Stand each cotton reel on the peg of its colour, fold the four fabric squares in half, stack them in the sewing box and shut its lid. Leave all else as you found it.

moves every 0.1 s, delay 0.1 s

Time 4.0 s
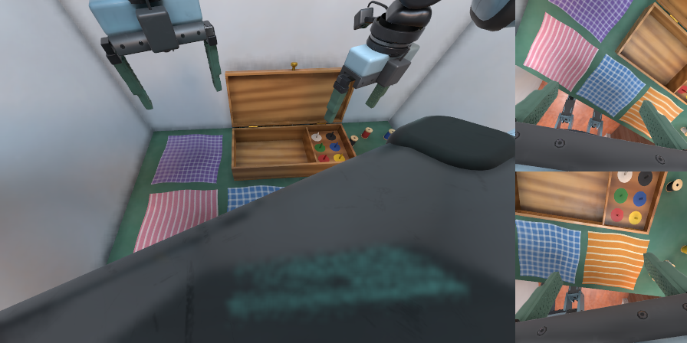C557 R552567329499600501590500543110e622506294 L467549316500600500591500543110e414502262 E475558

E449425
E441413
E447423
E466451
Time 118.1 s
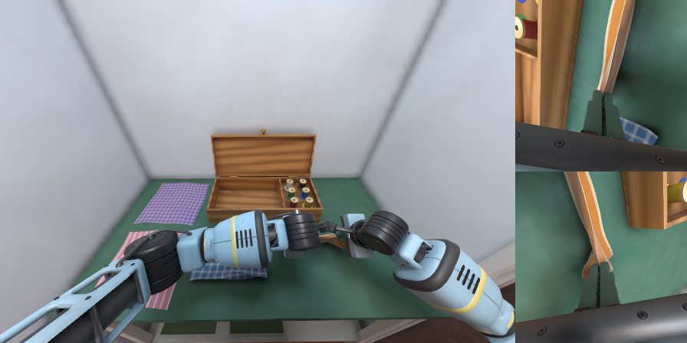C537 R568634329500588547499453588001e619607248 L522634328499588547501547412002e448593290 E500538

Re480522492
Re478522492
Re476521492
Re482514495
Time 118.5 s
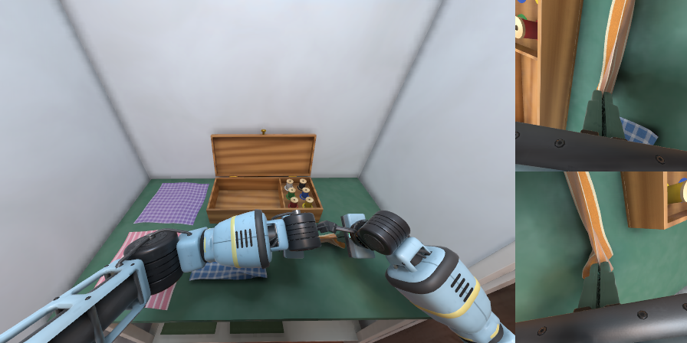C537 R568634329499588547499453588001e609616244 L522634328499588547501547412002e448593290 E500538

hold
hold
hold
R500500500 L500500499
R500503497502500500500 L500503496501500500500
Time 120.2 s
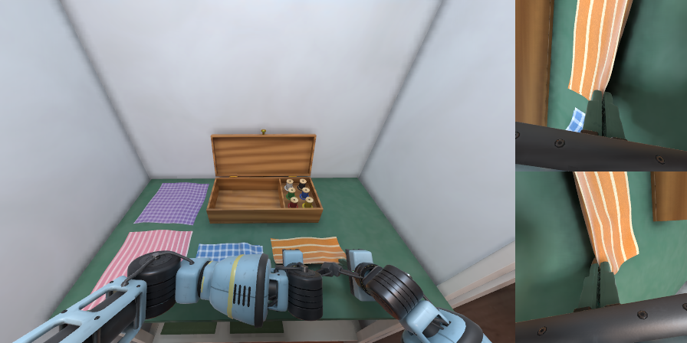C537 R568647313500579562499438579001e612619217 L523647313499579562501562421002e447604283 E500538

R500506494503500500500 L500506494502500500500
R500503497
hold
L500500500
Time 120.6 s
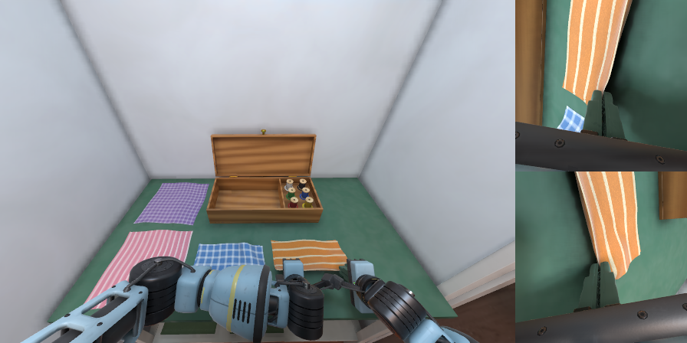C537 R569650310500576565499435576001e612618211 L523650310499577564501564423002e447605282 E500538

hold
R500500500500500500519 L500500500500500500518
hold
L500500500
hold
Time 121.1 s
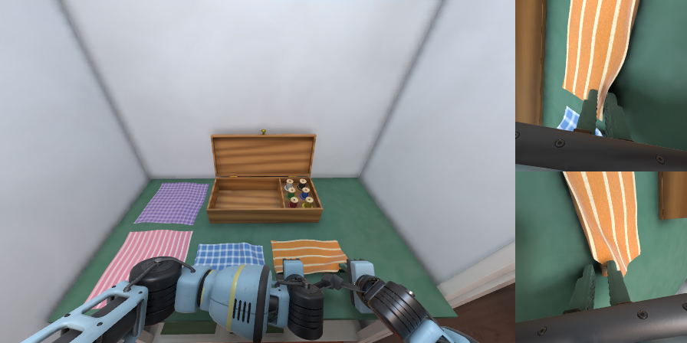C537 R569650310500576565499435576020e612618211 L523650310499577564501564423020e447605282 E500538

hold
hold
R500495495 L500493493
R500489490 L500485487
R500485489498501501500 L499482488498497498500
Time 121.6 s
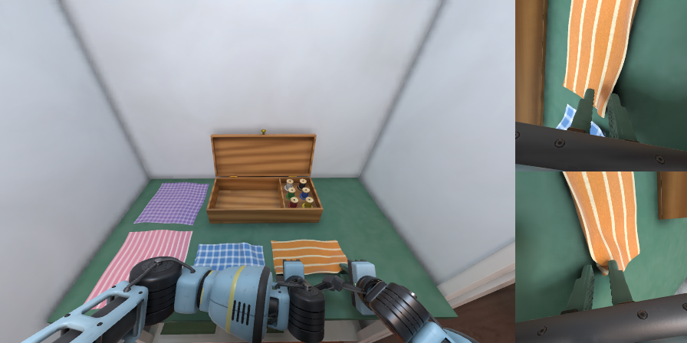C537 R569648308500576565499435576020e613617210 L523647307499577564501564423020e447605282 E500538

R500484491495502501500 L498484493495494496500e501498502
R498485495493503502500 L495487497492492495500
R495488499491503502500 L492489500491491495500
R492490502490504502500 L489491501492490495500
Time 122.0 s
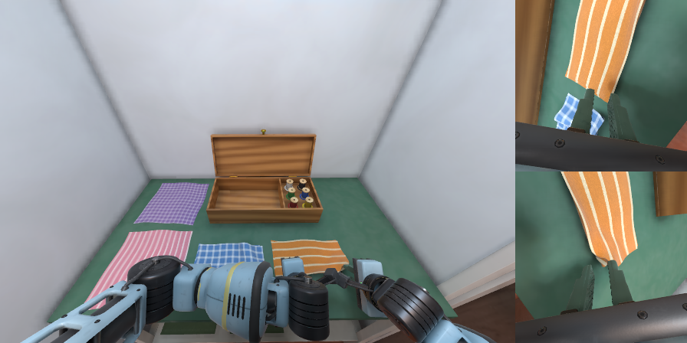C537 R568642305500581558503442581020e613617212 L521641305498582557512557419020e447605282 E500538

R489491504490504502500 L487492503492490495500
R486493507490504502500 L484494505491490495500
R484494510491504503500 L482495508491490494500
R483496514491504503500 L479497512492491494500
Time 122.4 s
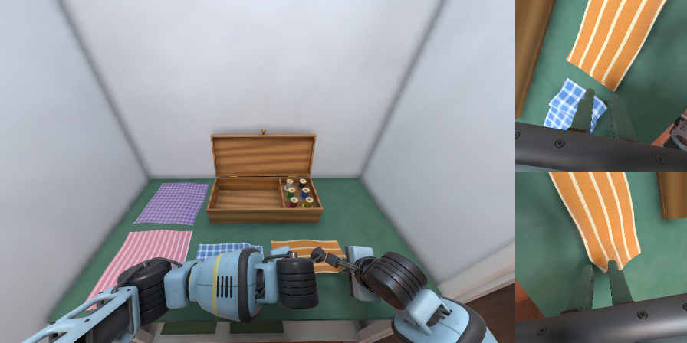C537 R562638308500590544511456589020e605623229 L514637307498590544532542415020e441607281 E500538

R483497516491504502500 L478498514492492495500
R486498514493503501500 L482499512493493496500
R491500510496502501500 L488500509496495497500
R496501505 L494500505
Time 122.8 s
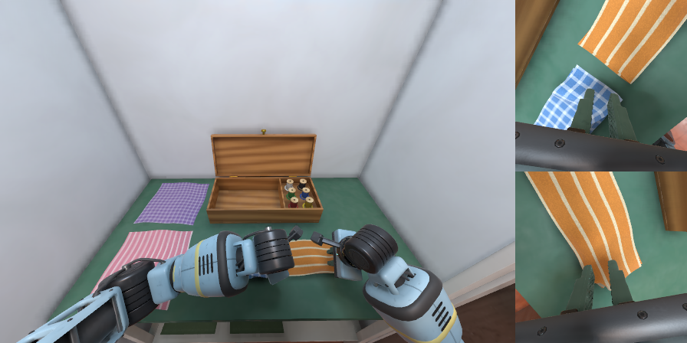C537 R556637314499594535516466593020e598624240 L506637312500594535542532415020e435608280 E500538

R499500501
L501499500500500500500
hold
L500500500 B500500501
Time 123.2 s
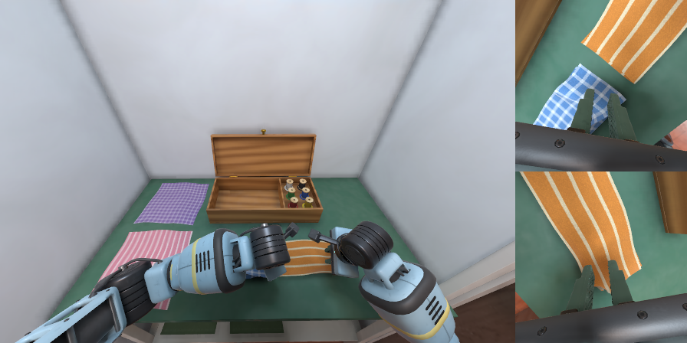C537 R555637314499594534516466593020e596625242 L505637312500594535543531415020e433608280 E500538

B500500508
B500500520
B500500534
B500500548
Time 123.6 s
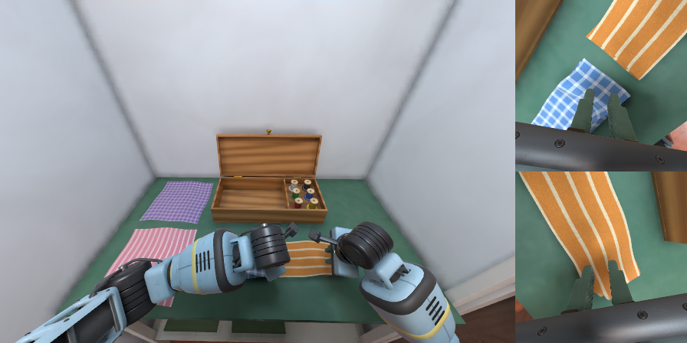C537 R555637314499594534516466593020e596625242 L505637312500594535543531415020e433608280 E500538

B500500558
B500500565
B500500569
B500500572
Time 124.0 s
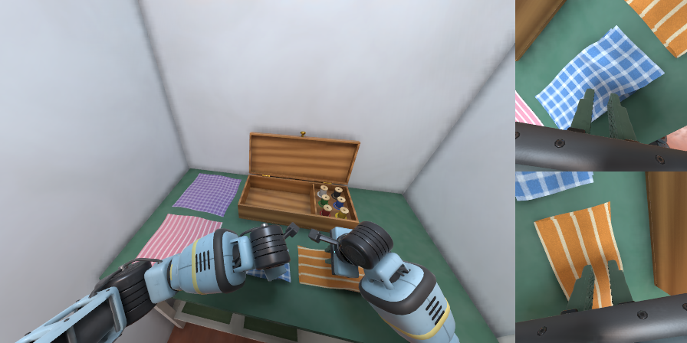C537 R555637314499594534516466593020e596625242 L505637312500594535543531415020e433608280 E500538

B500500570
B500500564
B500500556
B500500545
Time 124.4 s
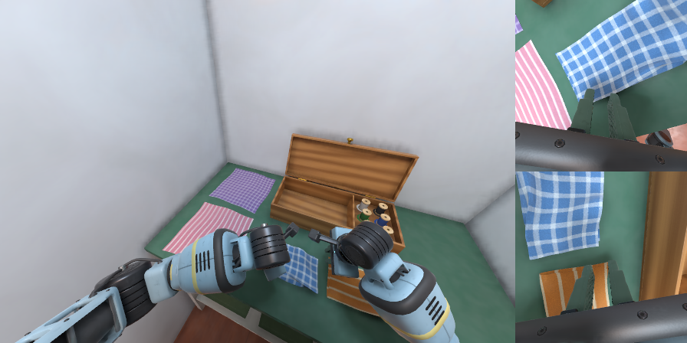C537 R555637314499594534516466593020e597625240 L505637312500594535543531415020e435608282 E500538

B500500533
B500500519
hold
hold
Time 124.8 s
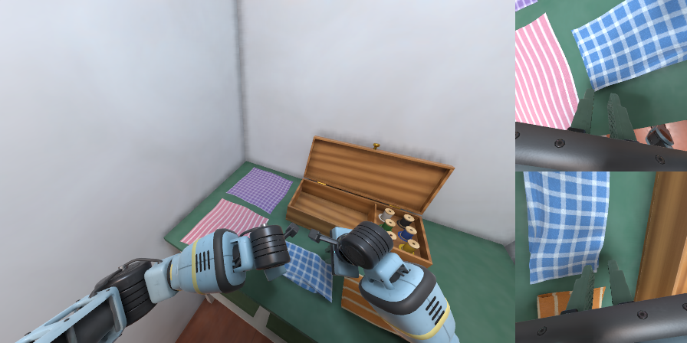C537 R555637314499594534516466593020e596625242 L505637312500594535543531415020e433608280 E500538

R496500501499501500526 L497500503499496499526 B500500500
R491500503498502500500 L492500507498491498500
R488500504497503499500 L488501510497488497500
R486501505497503499500 L486501511497485496500
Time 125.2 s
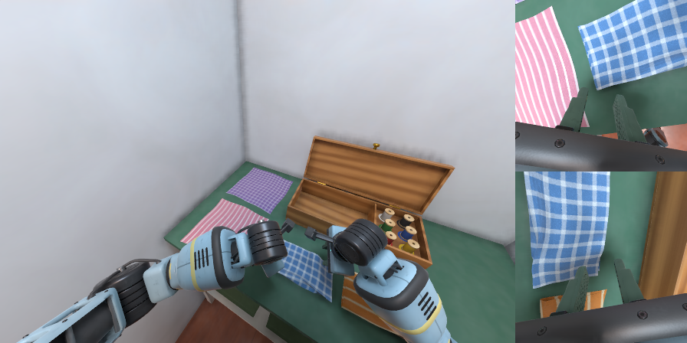C537 R552637315501595532519469593046e592625246 L502637315499595532554528420046e432608280 E500538

R485501505497503500500 L486501511497484496500
R484501505496503500500 L486501512497484496500
R484501505496503500500e492496518 L486501512496484496500
R485501505497504500500e502490521 L486501512496484496500
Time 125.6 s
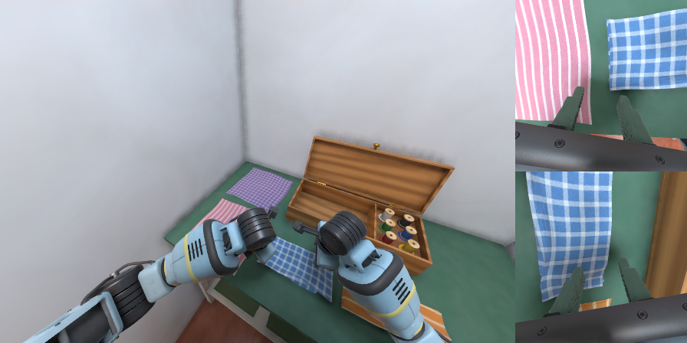C537 R545637318502596526523474594046e587624252 L496637320498596527573520435046e431610278 E500538

R486501505497504499500e505487522 L486500512497484496500
R485501505496503499500e502487522 L486500513497484496500
R485502505496503500500e499489521 L485501513496484496500
R485502505496504500500e496490519 L485502512496485496500
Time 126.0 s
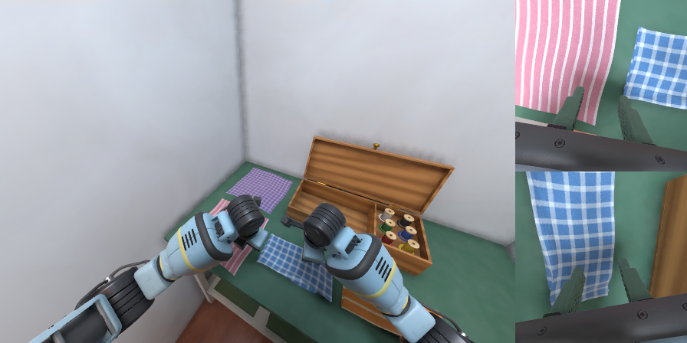C537 R538638320505598521528479594046e587619262 L489637326498598520588511454046e429611277 E500538

R484501505497504500500e494491518 L485501512497485496500
R484500505497503500500e492491517 L485500513497484496500
R485502505496503500500e491492515 L485501513497484496500
R485501505496503500500e490491514 L486500513497484496500
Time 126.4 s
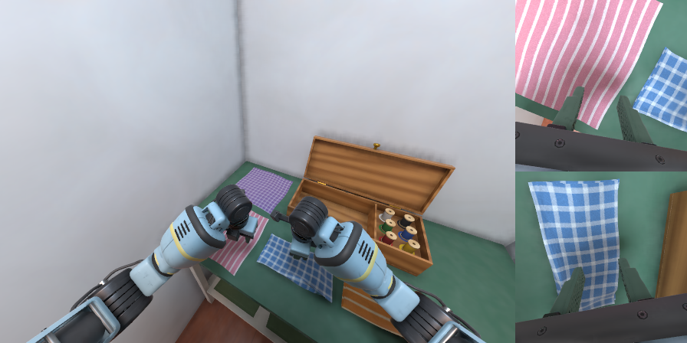C537 R532639322506599515533484593046e584615270 L483638331500599515597503477046e428611276 E500538

R484502505497503500500e491491514 L485501513496484496500
R484502505498503501500e493490514 L485501513497484496500
R484502506498502501500e494490514 L485501514497484496500
R484501506498502501500e494489514 L485501514497484496500
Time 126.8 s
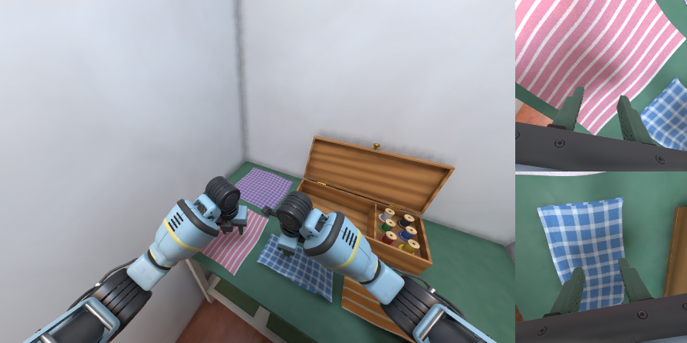C537 R525639324507599511537487592046e581612274 L477638336503599511600497498046e428611277 E500538

R484502505498502501500e494489513 L485502514497484497500
R485502506498502502500e494489512 L484501514498484499500
R485502506e494489512 L484501514498484501500
R484502505499502501500e493489512 L483502513498483501500
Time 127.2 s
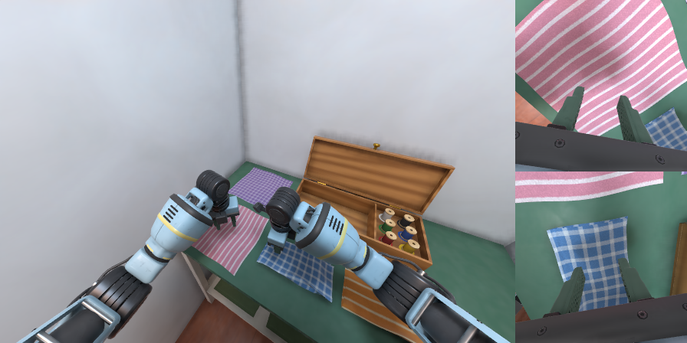C537 R517640327505600508540491591046e577606282 L469639343504600507596495526046e428609278 E500538

R484502505498502501500e492488512 L483503514499483500500
R485502506498502501500e492488511 L483503514499483500500
R485502506499502502500e489492507 L483503514498484500500
R484503506499502502500e486497504 L484504515498484500500
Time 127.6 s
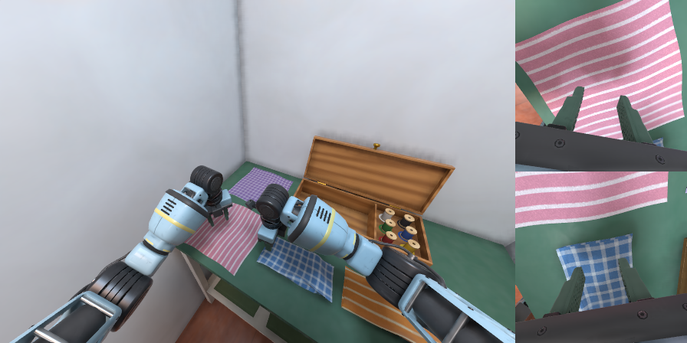C537 R511641330503600505543494590046e573601286 L461640349502600505586496551046e428607280 E500538

R484503506498502501500 L483504515498483501500
R485503505498502501500 L483505514498483501500
R485502506499502501500 L482503515499483500500
R485504506499502501500 L482504514499484500500
